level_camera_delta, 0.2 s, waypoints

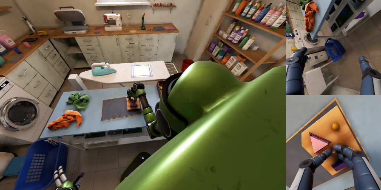R -103 799 550, 0 100 0, 94 0 -33, 5, tips 0 -11 145, 12 9 146, -12 12 147. L -418 713 -37, -59 69 42, 56 72 -41, 126, tips 0 75 145, 12 -74 147, -12 -74 147. Base. Head -48 52. Camera 855, 0 79 61, 100 0 0

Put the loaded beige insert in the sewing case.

R519453509500501500495t500507497i500495498m500492497 L500500500 B500500500
